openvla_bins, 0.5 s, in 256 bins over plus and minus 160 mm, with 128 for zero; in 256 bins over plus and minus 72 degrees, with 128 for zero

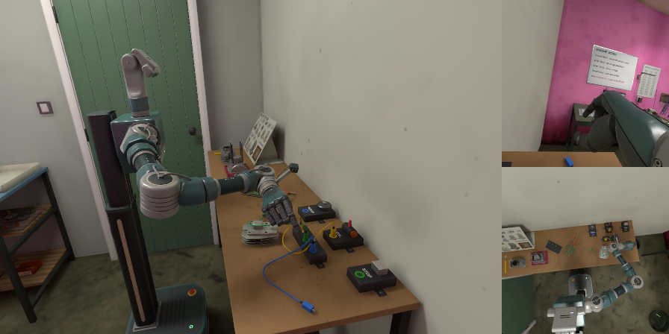R 120 159 695, 47 81 -35, -21 -28 -94, 19, tips 15 23 125, 15 70 126, 7 44 74, -10 40 66, -22 40 59. Base. Camera 581, -5 -94 -35

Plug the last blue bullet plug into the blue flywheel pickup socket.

127 183 130 148 157 120 49 128 128 128 128 128 128 128 128 128 128 128 128 128 128 128 128 128 128
